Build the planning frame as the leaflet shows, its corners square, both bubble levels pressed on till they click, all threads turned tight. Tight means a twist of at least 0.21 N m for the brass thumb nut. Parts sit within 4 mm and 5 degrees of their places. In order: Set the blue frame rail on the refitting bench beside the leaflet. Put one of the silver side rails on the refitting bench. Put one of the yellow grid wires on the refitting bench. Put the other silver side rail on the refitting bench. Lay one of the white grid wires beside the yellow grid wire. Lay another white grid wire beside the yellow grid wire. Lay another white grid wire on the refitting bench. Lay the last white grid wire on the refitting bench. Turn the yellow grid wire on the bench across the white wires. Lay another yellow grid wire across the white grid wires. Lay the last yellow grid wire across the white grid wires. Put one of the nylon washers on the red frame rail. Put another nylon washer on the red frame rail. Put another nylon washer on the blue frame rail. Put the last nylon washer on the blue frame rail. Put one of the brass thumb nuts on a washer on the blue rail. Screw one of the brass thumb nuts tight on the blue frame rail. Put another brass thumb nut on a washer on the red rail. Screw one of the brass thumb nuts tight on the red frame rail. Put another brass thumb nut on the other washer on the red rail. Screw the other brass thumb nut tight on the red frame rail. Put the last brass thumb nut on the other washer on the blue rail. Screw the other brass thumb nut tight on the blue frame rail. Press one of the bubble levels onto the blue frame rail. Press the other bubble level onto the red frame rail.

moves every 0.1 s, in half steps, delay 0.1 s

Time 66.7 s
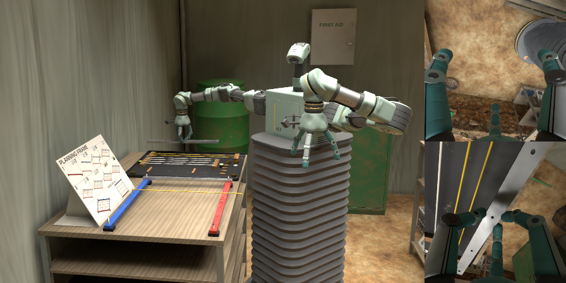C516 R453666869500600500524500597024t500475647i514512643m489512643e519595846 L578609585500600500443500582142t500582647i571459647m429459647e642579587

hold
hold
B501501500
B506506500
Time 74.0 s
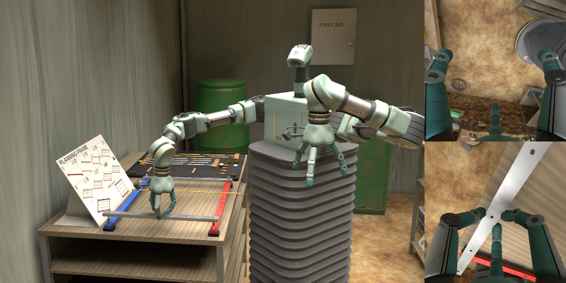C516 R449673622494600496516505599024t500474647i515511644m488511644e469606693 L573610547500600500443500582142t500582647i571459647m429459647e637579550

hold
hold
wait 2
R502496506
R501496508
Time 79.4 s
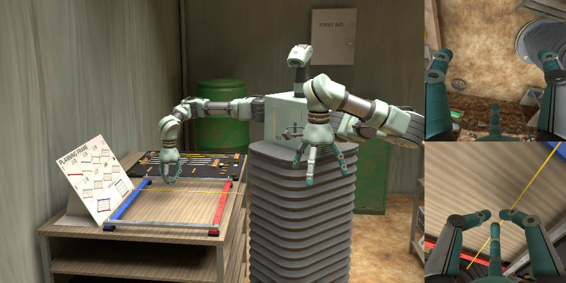C516 R449668703497600497516504599017t500483646i514508646m486508647e474600771 L573609547500600500443500582142t500582647i571459647m429459647e637579550

R502498661
R502498661504500499500
R502498661
R499498660
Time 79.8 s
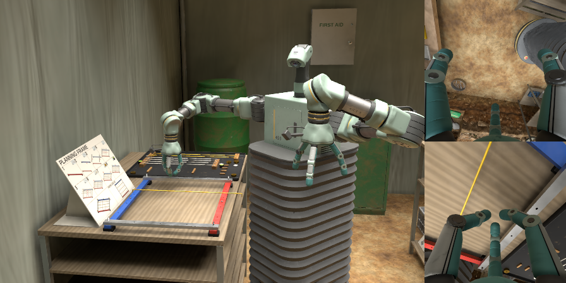C516 R449668729498600497515503599017t500483646i515508647m486508647e488599790 L573609547500600500443500582142t500582647i571459647m429459647e637579550

R499498660502500499500
R501498659
R502496661502500499500
R502496661e567492545
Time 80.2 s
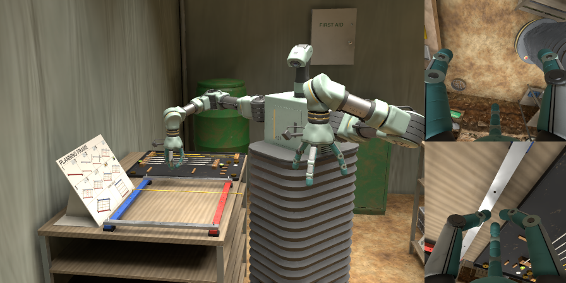C516 R449668755498600498515502599017t500483646i515508647m485508647e502596802 L573609547500600500443500582142t500582647i571459647m429459647e637579550

R500496662502500499500e562494535
R499498660502500499500e551496528
R501500657e542492520
R501502653502500499500e528494514
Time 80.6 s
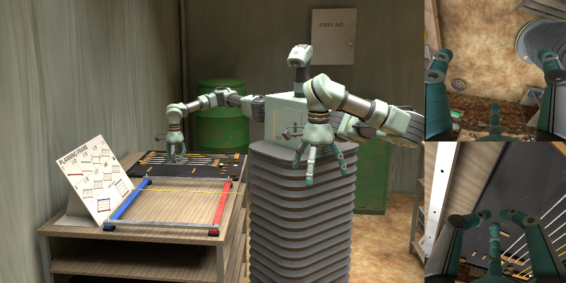C516 R449668781499600499515501599017t500483646i515508647m485508647e513595809 L573609547500600500443500582142t500582647i571459647m429459647e637579550

R502512636502500499500e518500509
R503520613
R502530579502500499500
R501532550
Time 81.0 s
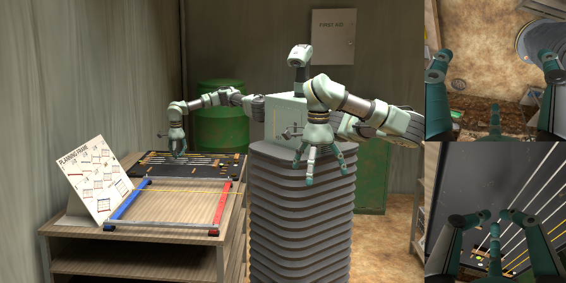C516 R449670804500600499515501599017t500483646i515508647m485508647e518594810 L573609548500600500443500582142t500582647i571459647m429459647e637579550

R502524525
hold
R501502504
hold
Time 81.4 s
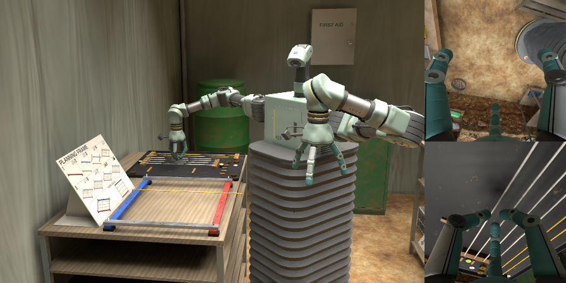C516 R449675810500600500515500599017t500483646i515508647m485508647e517595810 L573609547500600500443500582142t500582647i571459647m429459647e637579550

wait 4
R503498497
hold
R503498497
hold
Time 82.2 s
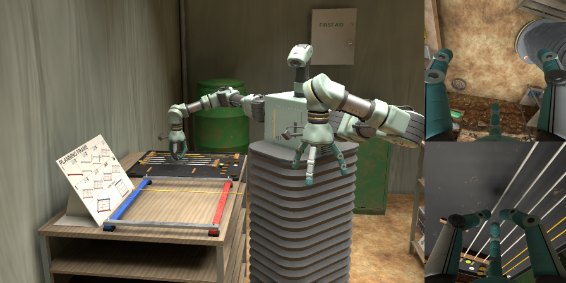C516 R449675810500600500515500599017t500483646i515508647m485508647e517595810 L573609547500600500443500582142t500582647i571459647m429459647e637579550

hold
R502504499
R502512499
R502524499
R502530499
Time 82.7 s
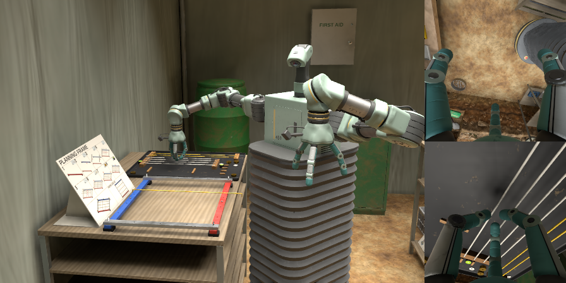C516 R449676810500600500515500599017t500483646i515508647m485508647e517595810 L573609547500600500443500582142t500582647i571459647m429459647e637579550

R502534499
R502532499
R502528499
R502522499
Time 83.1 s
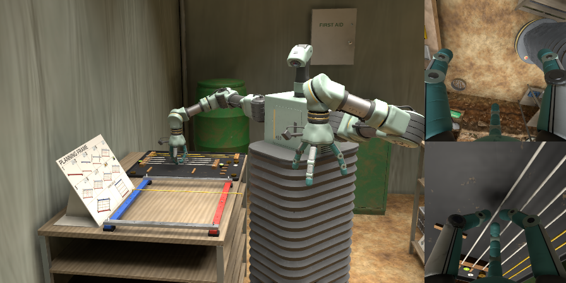C516 R449681810500600500515500599017t500483646i515508647m485508647e515596809 L573609547500600500443500582142t500582647i571459647m429459647e637579550

R502514499
hold
hold
Rt500504500i496498500m504498500
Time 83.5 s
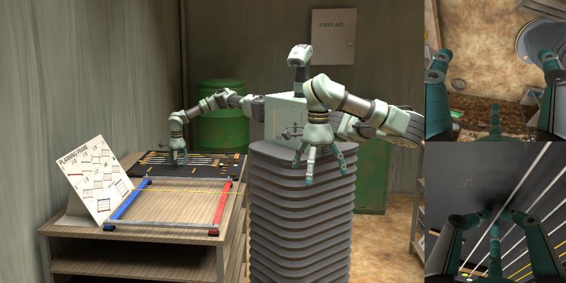C516 R449685810500600500515500599017t500483646i515508647m485508647e514597809 L573609547500600500443500582142t500582647i571459647m429459647e637579550

hold
Rt500505500i495498500m505497500
Rt500505500i495497500m505497500
Rt500504500i495497500m505497500
